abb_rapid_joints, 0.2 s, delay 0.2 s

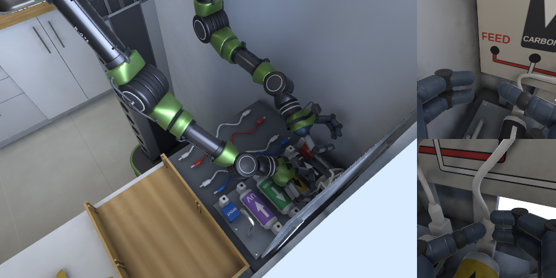R joints -18 25 39 100 -34 -20, 740 43 85, 95 19 -24, 23 -96 13, 5, tips 0 -9 126, 12 12 131, -12 13 132. L joints -7 1 89 46 -24 48, 692 167 177, 92 28 -27, 26 -96 -10, 25, tips 0 22 129, 12 -21 130, -12 -21 130. Torso joints 710. Base. Camera 744 -357 808, -42 36 -83, 69 72 -4
T_ROB_R: MoveAbsJ [-18.3,25.3,39.4,100.3,-33.7,-19.7], vmax, fine, tool0;
T_ROB_R: g_MoveTo 4.6;
T_ROB_R: Set_thumb [0.0,-9.2,126.3];
T_ROB_R: Set_index [11.5,12.3,131.1];
T_ROB_R: Set_middle [-11.5,12.6,132.0];
T_ROB_L: MoveAbsJ [-7.2,1.4,89.2,45.8,-23.6,47.6], vmax, fine, tool0;
T_ROB_L: g_MoveTo 25.5;
T_ROB_L: Set_thumb [0.0,21.9,129.5];
T_ROB_L: Set_index [11.5,-20.8,130.3];
T_ROB_L: Set_middle [-11.5,-20.6,130.2];
Set_torso [709.7];
Set_base [0.0,0.0,0.0];

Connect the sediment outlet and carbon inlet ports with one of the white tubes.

T_ROB_R: MoveAbsJ [-18.3,24.6,40.3,100.1,-33.6,-19.5], vmax, fine, tool0;
T_ROB_R: g_MoveTo 21.9;
T_ROB_R: Set_thumb [0.0,-21.5,129.3];
T_ROB_R: Set_index [11.5,20.5,131.0];
T_ROB_R: Set_middle [-11.5,20.6,130.8];
T_ROB_L: MoveAbsJ [-7.2,1.1,89.6,46.0,-24.2,47.0], vmax, fine, tool0;
T_ROB_L: g_MoveTo 25.4;
T_ROB_L: Set_thumb [0.0,21.7,129.4];
T_ROB_L: Set_index [11.5,-20.5,130.2];
T_ROB_L: Set_middle [-11.5,-20.4,130.1];
Set_base [0.1,0.1,0.0];
